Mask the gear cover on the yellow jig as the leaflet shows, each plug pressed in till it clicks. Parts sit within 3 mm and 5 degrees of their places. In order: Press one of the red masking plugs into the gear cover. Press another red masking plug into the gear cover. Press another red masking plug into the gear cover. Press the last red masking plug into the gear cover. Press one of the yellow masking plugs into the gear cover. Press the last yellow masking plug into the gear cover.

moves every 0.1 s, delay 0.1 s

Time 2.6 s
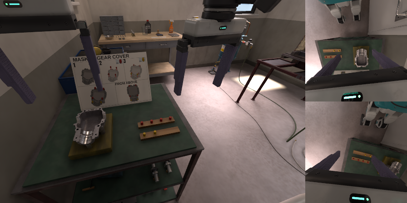C538 R535550330500600500406500466128e598487289 L453540310500600500406500466128e409486249 E480538

hold
B500500498
B500500494
B500500488
B500500481
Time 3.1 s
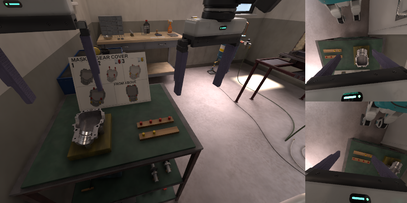C538 R535550330500600500406500466128e598487290 L453540310500600500406500466128e409486249 E480538

B500500474
R501500500 L501500500 B500500468
B500500463
B500500457
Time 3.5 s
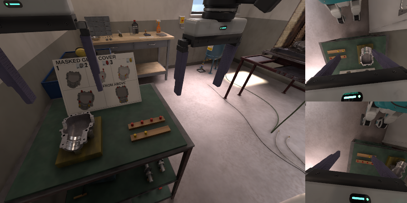C538 R535550330500600500406500466128e597487291 L453540310500600500406500466128e409486248 E480538

B500500452
B500500447
B500500442
R501500500 L501500501 B500500438
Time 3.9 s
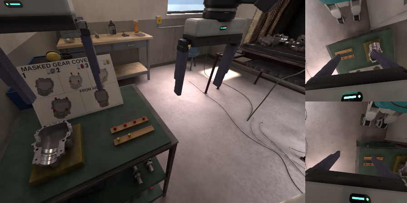C538 R535550330500600500406500466128e596487291 L453540310500600500406500466128e409486247 E480538

B500500434
B500500430
B500500427
B500500424
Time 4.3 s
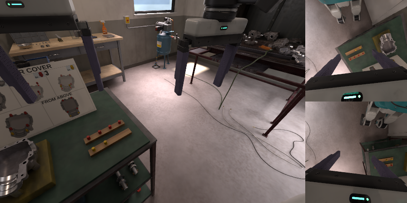C538 R535550330500600500406500466128e596487292 L453540310500600500406500466128e409486247 E480538

B500500422
B500500420
B500500419
B500500418
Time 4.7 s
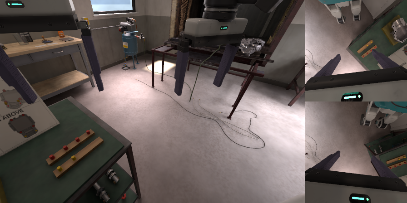C538 R535550330500600500406499466128e596487292 L453540310500600500406500466128e409486247 E480539

B500500417
B500500417
B500500418
B500500419
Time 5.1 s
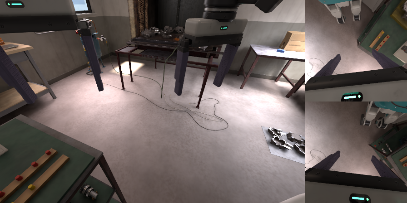C538 R535550330499600500406499466128e596487292 L453540310500600500406500466128e409486247 E480539

R500500499 B500500420
B500500422
B500500425
B500500428
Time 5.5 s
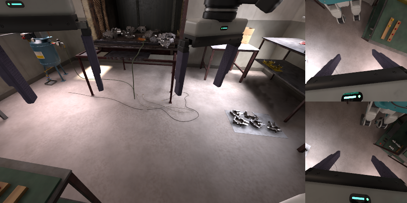C538 R535550330499600500406499466128e596487292 L453540310500600500406500466128e409486247 E480539

B500500431
B500500435
B500500439
B500500443
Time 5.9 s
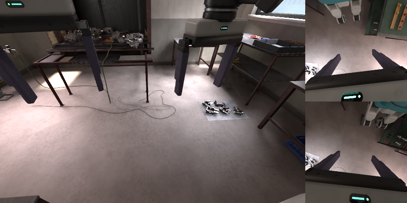C538 R535550330499600500406499466128e597487291 L453540310500600500406500466128e409486247 E480538

B500500448
B500500453
R499500500 L499500499 B500500459
B500500465
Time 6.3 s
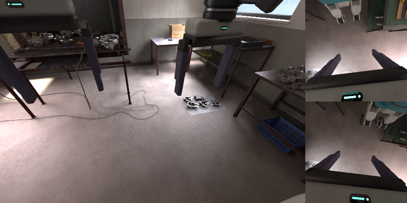C538 R535550330500600500406499466128e597487291 L453540310500600500406500466128e409486248 E480538

B500500470
B500500476
B500500483
R499500501 L499500500 B500500489
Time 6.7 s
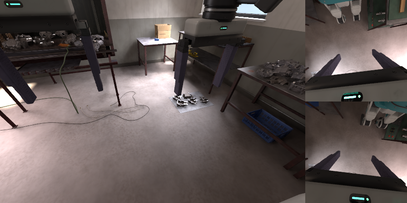C538 R535550330500600500406500466128e598487290 L453540310500600500406500466128e409486249 E480538

B500500495
B506500499
B519500500
B534500500
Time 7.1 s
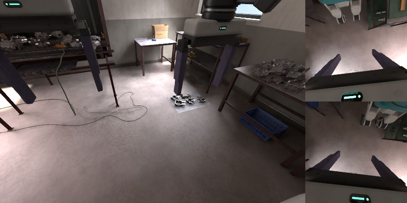C538 R535550330500600500406500466128e598487289 L452540310500600501406500466128e409486249 E480538

B547500500
B554500500
B555500500
B551500500
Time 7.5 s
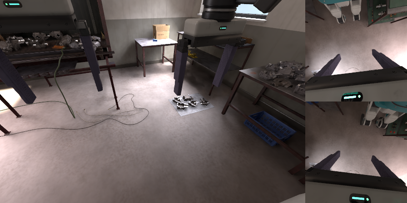C539 R535550330500600500406500466128e599487286 L452540310500600500406500466128e410486246 E480538

B543500500
B531500500
B515500500
B503500502
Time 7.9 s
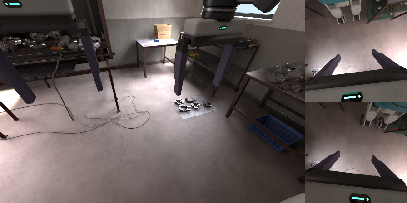C539 R535550330500600499406500466128e598487288 L453541309500600500406500466128e410486248 E480539

B498500508
B498500516
B500500524
R499500501 B501500531
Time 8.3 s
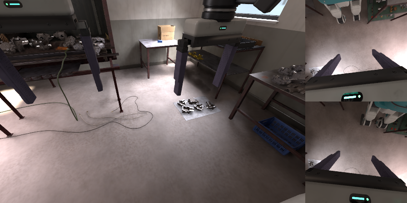C538 R535550330500600500406500466128e598487289 L453540310500600500406500466128e410486251 E480538

R499500500 L499500499 B501500537
B500500544
B500500551
R499500500 B500500557
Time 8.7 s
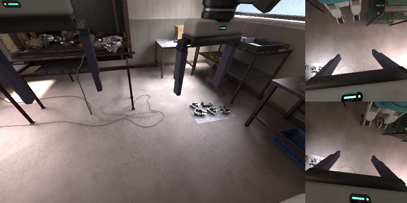C538 R535550330500600500406500466128e599487288 L452540309500600500406500466128e410486251 E480538

B501500562
B500500567
L499500500 B500500571
B500500574
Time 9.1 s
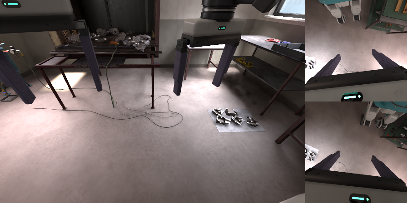C539 R535550330500600499406500466128e600487287 L452540309500600500406500466128e410486252 E480539

B500500577
B500500579
B500500580
B500500581
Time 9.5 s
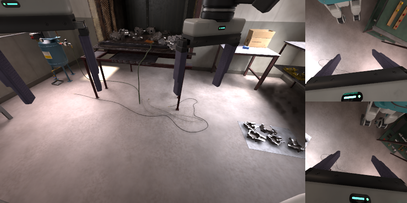C538 R535550330500600499406500466128e600487287 L452540309500600500406500466128e410486252 E480539

B500500581
B500500580
B500500578
B500500576
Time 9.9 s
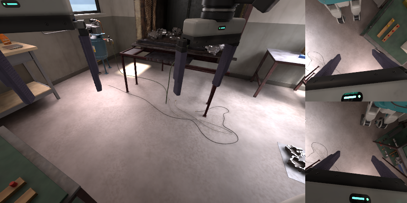C538 R535550330500600499406500466128e600487287 L452540309500600500406500466128e410486252 E480539

B500500573
B500500570
B500500565
B500500560
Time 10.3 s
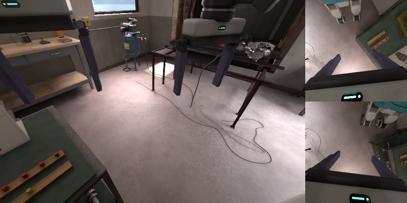C538 R535550330500600500406500466128e599487287 L452540309500600500406500466128e410486252 E480538

B500500555
L501500500 B500500549
B500500542
B500500535
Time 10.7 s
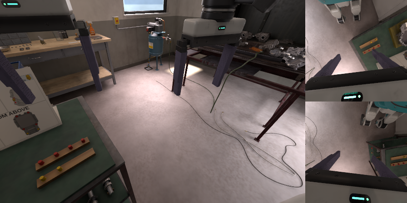C538 R535550330500600500406500466128e599487288 L452540309500600500406500466128e410486251 E480538

R501500500 B500500528
B500500520
B500500513
R501500500 L501500501
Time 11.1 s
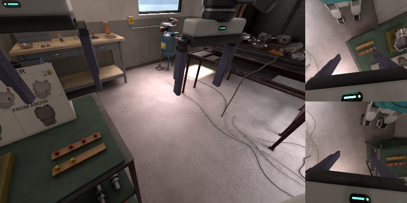C538 R535550330500600500406500466128e598487289 L452540309500600500406500466128e409486250 E480538

hold
L501500500
hold
hold
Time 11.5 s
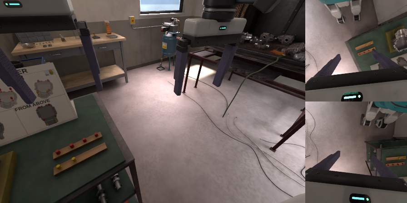C538 R535550330500600500406500466128e598487289 L453540310500600500406500466128e409486249 E480538

E501500
E515501
E542502
E575503
E605504
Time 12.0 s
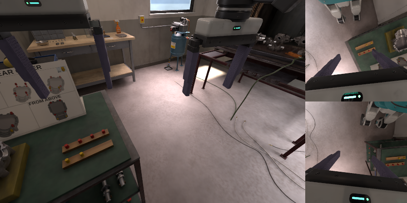C539 R545550326500600500403500476128e603487279 L461540314500600500403500476128e412486259 E486539

E625505
E632505
E624505
E602504
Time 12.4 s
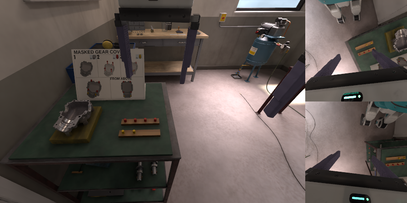C540 R588549291500600500404500529128e614486220 L509540323500600500404500529128e439486300 E517540

E568503
hold
hold
hold
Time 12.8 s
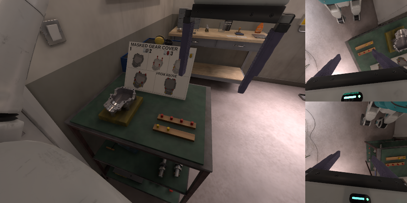C541 R601549263500600500417500556128e606486188 L536539317500600500417500555128e462486316 E534541

hold
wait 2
L500501501500499500460
L497506505500497500460
L494513511500494500460
